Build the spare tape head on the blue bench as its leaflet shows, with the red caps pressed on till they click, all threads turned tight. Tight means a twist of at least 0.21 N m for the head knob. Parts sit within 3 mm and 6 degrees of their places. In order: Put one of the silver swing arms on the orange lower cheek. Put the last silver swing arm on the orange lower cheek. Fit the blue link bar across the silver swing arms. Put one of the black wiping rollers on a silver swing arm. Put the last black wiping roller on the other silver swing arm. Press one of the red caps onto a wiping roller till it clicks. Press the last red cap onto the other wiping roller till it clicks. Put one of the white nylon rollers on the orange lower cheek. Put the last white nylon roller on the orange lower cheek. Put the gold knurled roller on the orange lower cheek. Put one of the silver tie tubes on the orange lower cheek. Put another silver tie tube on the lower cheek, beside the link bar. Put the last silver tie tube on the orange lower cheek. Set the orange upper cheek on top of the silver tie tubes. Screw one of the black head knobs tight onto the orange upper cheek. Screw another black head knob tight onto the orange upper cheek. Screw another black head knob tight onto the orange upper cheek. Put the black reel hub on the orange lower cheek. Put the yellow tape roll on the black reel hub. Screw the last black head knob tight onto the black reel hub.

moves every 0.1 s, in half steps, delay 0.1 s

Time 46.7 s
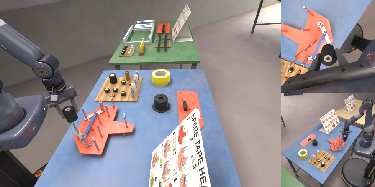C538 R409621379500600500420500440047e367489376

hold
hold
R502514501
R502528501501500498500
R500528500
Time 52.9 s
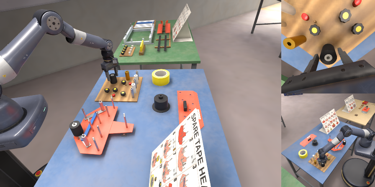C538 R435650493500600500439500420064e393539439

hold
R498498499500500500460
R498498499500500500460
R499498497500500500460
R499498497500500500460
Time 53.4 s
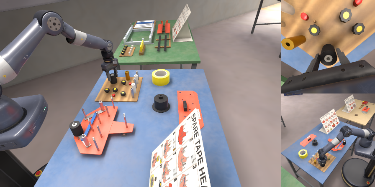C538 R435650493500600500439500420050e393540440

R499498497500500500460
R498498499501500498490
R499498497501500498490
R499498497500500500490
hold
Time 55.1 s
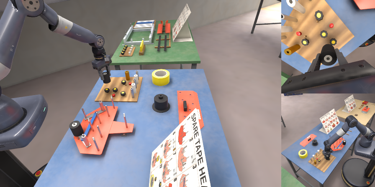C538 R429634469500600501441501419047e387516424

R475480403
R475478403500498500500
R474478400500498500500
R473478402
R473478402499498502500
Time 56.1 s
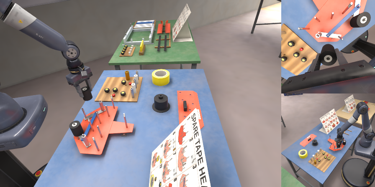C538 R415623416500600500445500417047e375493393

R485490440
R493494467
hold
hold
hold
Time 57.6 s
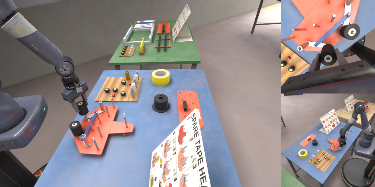C538 R412635403500600500446500416047e384497392

R500536500
R500520500
hold
hold
hold
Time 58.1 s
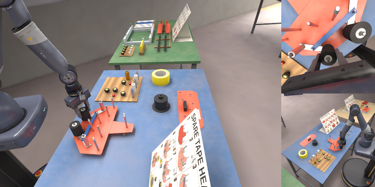C538 R412644403500600500446500416047e392503395

R498500499500500500510
R498500499500500500509
hold
hold
R499482497
R499450497
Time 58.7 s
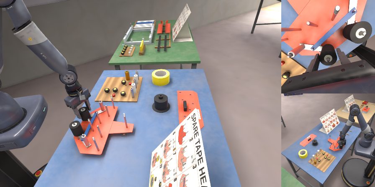C538 R412644403500600500446500416056e392503395

R505424507
R514414521
R529432543500500500478
R546468567
R557494585
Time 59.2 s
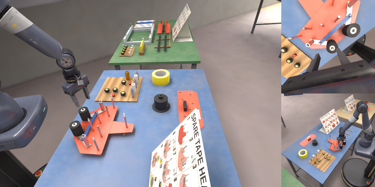C538 R415626408500600500446500416051e377494391

R561502589
R559504588
R561508589
R560514587
R559518586
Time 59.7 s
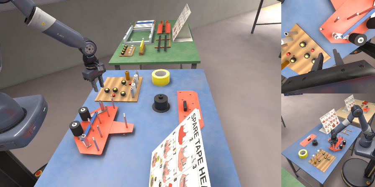C538 R432626432500600499446499416034e386502403

R559520586
R559522586
R557522585
R558520587
R559520586
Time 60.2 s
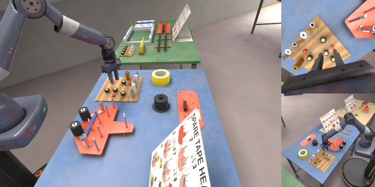C538 R448632457500600499446499416034e397519417

R559522586503498499500
R553520576
R543514564
R529508543
R512502516
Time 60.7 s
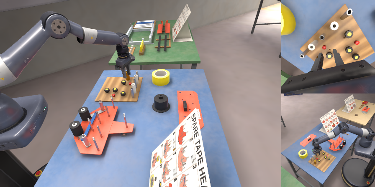C538 R463638479499600500447499415034e405542429

hold
hold
hold
R499524497
R499552497
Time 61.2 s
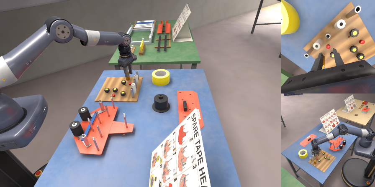C538 R465639481500600500447500415034e406546430

R498566499
R498562499
R498550499
R497538496
R499520497
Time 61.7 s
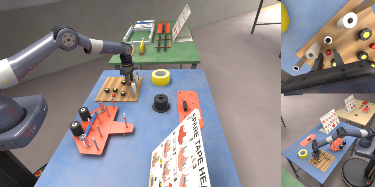C538 R465654481500600500447500415034e408556432

hold
hold
R498496499500502500466
hold
hold
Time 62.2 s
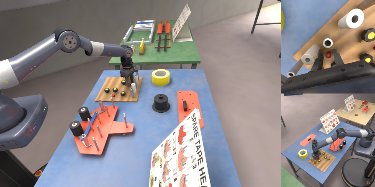C538 R465657481500600500446500416034e409557432

hold
hold
hold
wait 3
R497498496
hold
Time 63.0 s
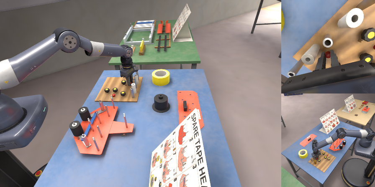C538 R465657481500600500446500416017e408558432

hold
hold
R499464497
R497428496
R493408487
R485410474
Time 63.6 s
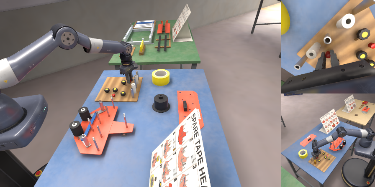C538 R464650481500600500446500416017e407552431

R468436445
R453468418
R448482406
R447484404
R446484401
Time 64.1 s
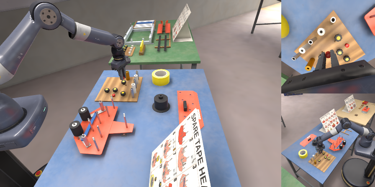C538 R456635465500600501446500416017e401527422

R446486405
R446486405
R447486404
R449486405
R447486404
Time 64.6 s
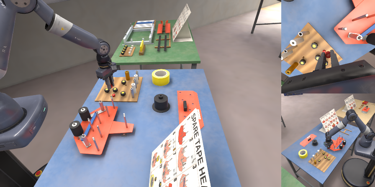C538 R441632439500600501446500416017e394510408

R448488406
R449490405
R447494404
R445496403
R447496404
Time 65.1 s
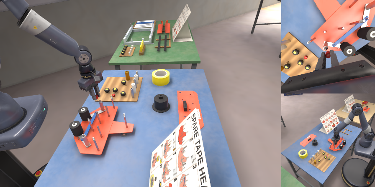C538 R427629413500600501446501416017e385499394

R449496405
R447498404
R451498410
R458498421
R467498439
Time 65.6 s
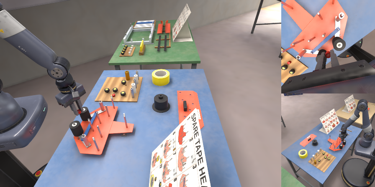C538 R413628387500600501446501416017e378493380

R482498466
hold
hold
R500500500
hold
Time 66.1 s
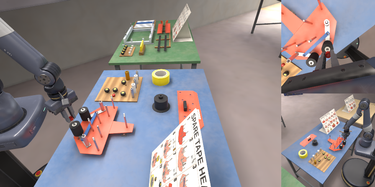C538 R408628378500600500446500416017e375491376

hold
R500500500
hold
R500500500
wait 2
R500514500
R500528500
R500528500
R500520500
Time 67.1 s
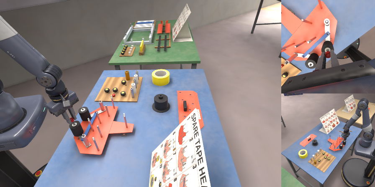C538 R409631379500600500446500416017e379493376

R500516500
R501514498
R498514499
R498512499
R498514499
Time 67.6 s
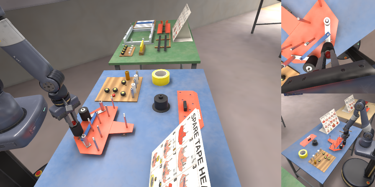C538 R409636379500600500446500416017e385496377

R498516499
hold
R498512499
R498504499
R498498499
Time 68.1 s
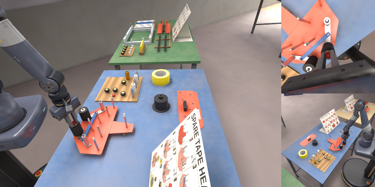C538 R409636379500600500446500416017e385496377

R498496499
hold
hold
hold
R498496499500500500510
R498496499500500500509
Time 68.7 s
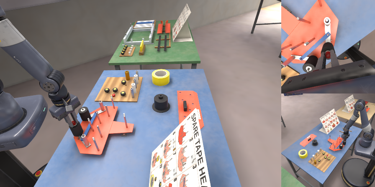C538 R409636379500600500446500416017e385496377

hold
R500500500
R500484500
R502452501
R509440521500502500500
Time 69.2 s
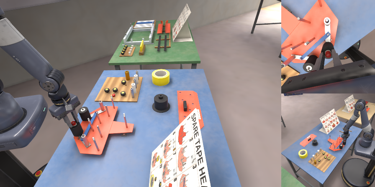C538 R409634379500600500446500416026e383495377

R523456555500506500500
R535476582500512500508
R540492591500514500500
R543500598500514500500
R541504597503512499500
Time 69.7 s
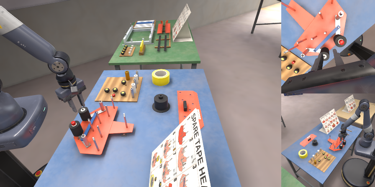C538 R416624395500600499440500420034e375492384

R541504597503512499500
R543504598502514501500
R542510595502514501500
R540522594501512498500
R537536588501512498500
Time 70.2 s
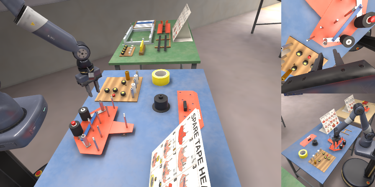C538 R427626422499600500430499428034e384499397

R535550582503512499500
R535558578503510499500
R534560577500510500500
R528558567500510500500
R521552550503506499500
